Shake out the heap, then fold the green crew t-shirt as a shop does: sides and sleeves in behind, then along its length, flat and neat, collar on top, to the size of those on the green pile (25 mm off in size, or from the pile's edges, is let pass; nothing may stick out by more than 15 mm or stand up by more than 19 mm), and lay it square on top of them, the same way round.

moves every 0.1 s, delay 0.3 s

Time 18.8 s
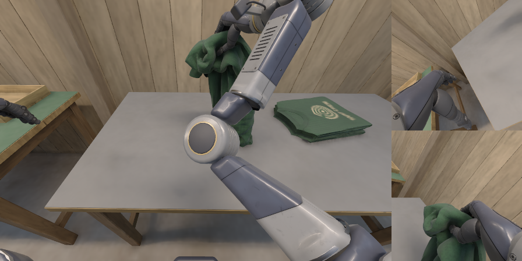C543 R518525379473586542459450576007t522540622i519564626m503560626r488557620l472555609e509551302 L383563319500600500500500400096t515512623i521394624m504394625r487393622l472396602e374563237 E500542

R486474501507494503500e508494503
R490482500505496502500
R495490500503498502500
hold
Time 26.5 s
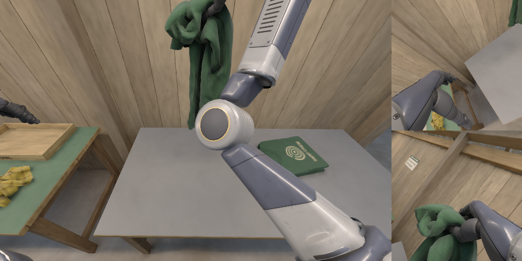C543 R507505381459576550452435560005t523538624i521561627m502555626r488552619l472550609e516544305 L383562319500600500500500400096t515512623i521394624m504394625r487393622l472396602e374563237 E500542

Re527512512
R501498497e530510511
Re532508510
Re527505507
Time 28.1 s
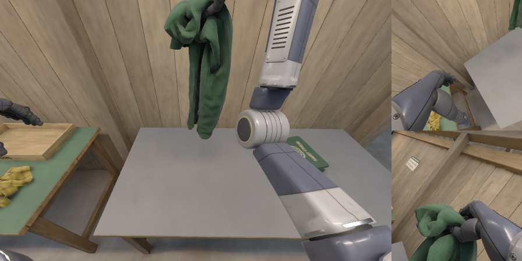C543 R506505381459576550452436560005t523538624i521561627m502555626r488552619l472550609e539554315 L386564321506600502502502400088t515505625i521402626m504401625r488401622l472401605e374565237 E500542

L526524513505494484500t500498500i500502500m500503500r500503500l500498499
R502499498 L526524513505493484500t500494500i500502500m500502500r500501500l500501501
L526524513506493484500t501483499i500509500m500506500
L526524512506494484500t500499500i500501500m500502500
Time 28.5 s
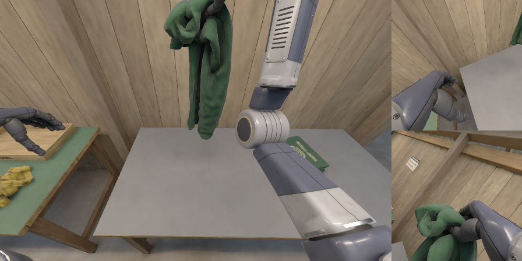C543 R506505381459577550452436560005t523538624i521561627m502555626r488552619l472550609e539554315 L396574327526596509512506401074t515495626i521407626m504404625r488404622l472403606e376577238 E500542

L525524512505494484500t500510499i500497499m500499500
L525525513505493484500
L526526513505493484500m500499500e526536497
L526525512505493484500
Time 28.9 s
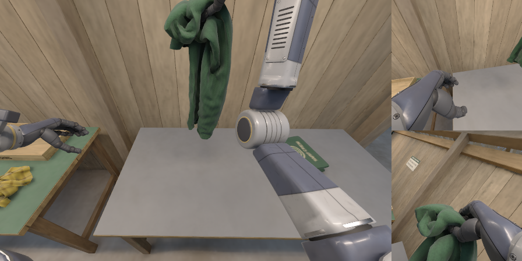C543 R506505381459577550452436560005t523538624i521561627m502555626r488552619l472550609e539554315 L408585333547586520524510403065t515489625i521410626m504408625r488405622l472403606e382593238 E500542

L526525512505493484500
L526525513505494484500
L526526513505494484500
L526526513505493485500
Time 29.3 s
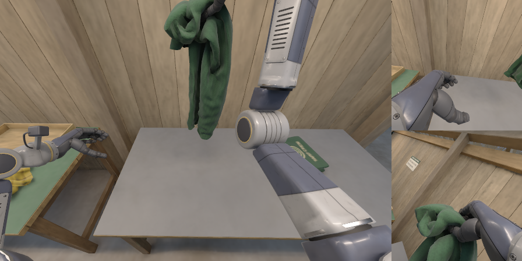C543 R506505381459576550452436560005t523538624i521561627m502555626r488552619l472550609e539555315 L419596340564569532536509407080t515500624i521406625m504406625r488405622l472404606e394610237 E500542

L527526512505493485500
L527525512505494484500
L525522511505494486500e561518504
L521519509504495488500e558513506
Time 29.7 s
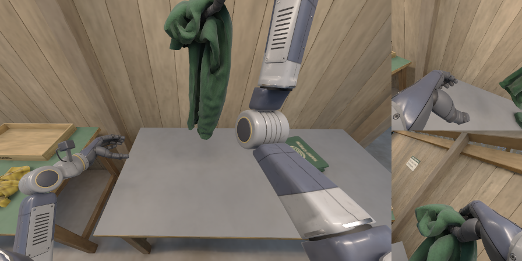C543 R506505381459577550452436560005t523538624i521561627m502555626r488552619l472550609e539555315 L431607347575549544547506412080t515501624i521406625m504406625r488405622l472404606e413625236 E500542

L516516506503496491500
L511511504501497494500
L505505501501498497500
L502501499
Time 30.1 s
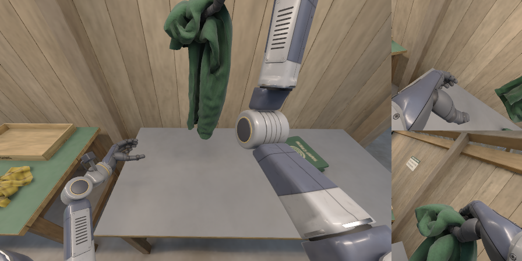C543 R506505381459576550452436560005t523538624i521561627m502555626r488552619l472550609e539555315 L441616353580530553555501416080t515501624i521406625m504406625r488405622l472404606e439633237 E500542

L500499499500500500500
hold
hold
hold
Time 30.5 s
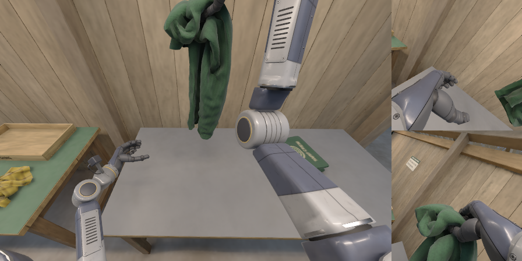C543 R506505381459576550452436560005t523538624i521561627m502555626r488552619l472550609e539555315 L443618354579526555557500418080t515501624i521406625m504406625r488405622l472404606e447634237 E500542

L501499498
hold
hold
L505498498500498500500t500497500i500504500m500503500r500503500l501503501
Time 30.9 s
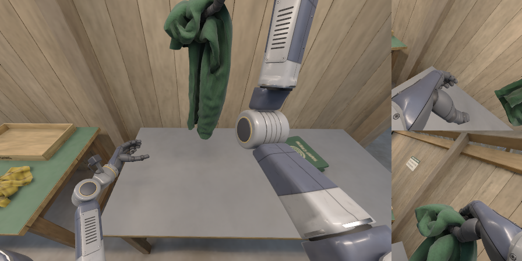C543 R506505381459576550452436560005t523538624i521561627m502555626r488552619l472550609e539555315 L443618354579526555557500418080t515501624i521406625m504406625r488405622l472404606e446634237 E500542

L512495498501495499500t500488500i500513500m500512500r500512500l501511503
L520492497501491499500t500488500i500513500m500512500r500512500
L525490497501488499500t500489500i500512500m500512500r500512500l500508501
L531488497501486499500t500492500i500505500m500505500r500505500l500505500e564484495
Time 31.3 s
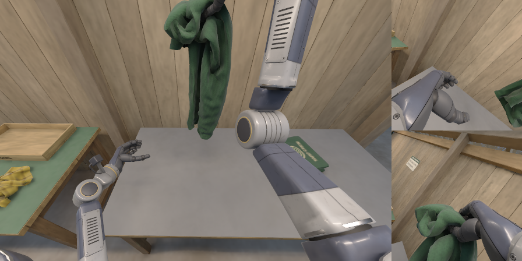C543 R506505381459576550452436560005t523538624i521561627m502555626r488552619l472550609e539555315 L444617354578526557559500419075t515499624i521409625m504408625r488407622l472406607e448634237 E500542

L534486497501485499500t500497500i500504500m500505500r500505500l500504500e569474492
L535485497502484499500t500497500l500504500e570464489
L534486498502484500500i500502500m500502500r500503500
L535487499501484499500t500488498i500507499m500503499
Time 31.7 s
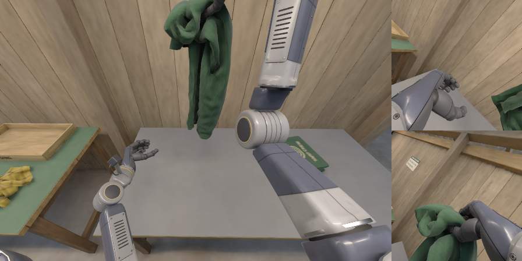C543 R506505381459576550452436560005t523538624i521561627m502555626r488552619l472550609e539555315 L455613354566524571573500432049t515485625i521422625m504421626r488420622l473418609e472630236 E500542

L534487499501485499500t500497500i500502500m500501500
L525490500501489499500t500502500i500498500
L515494502501493500500
L510496503501494500500m500499500
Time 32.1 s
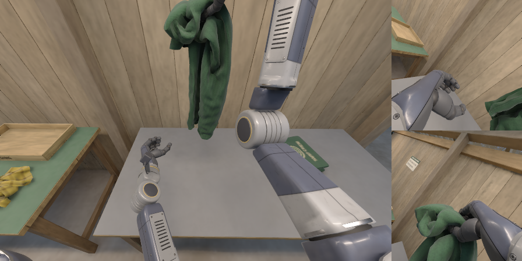C543 R506505381459576550452436560005t523538624i521561627m502555626r488552619l472550609e538555315 L469607354547521585587500451037t515478624i521428625m504425625r488423622l473421609e502610230 E500542

L510496503501495499500
L511493502502496499500
L511494502502495500500
L515494506501493500500e505490503
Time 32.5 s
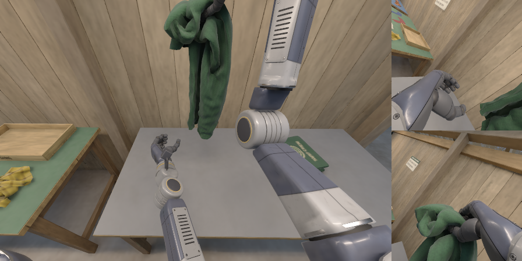C543 R506505381459576550452435560005t523538624i521561627m502555626r488552619l472550609e538555315 L476604356537520591593500462044t515482624i521424625m504424625r488423622l473421609e513594228 E500542

L522492511501490499500e499503506
L526494514499488499500e496512508
L523498512498490499500e495515510
L512497506e496511508
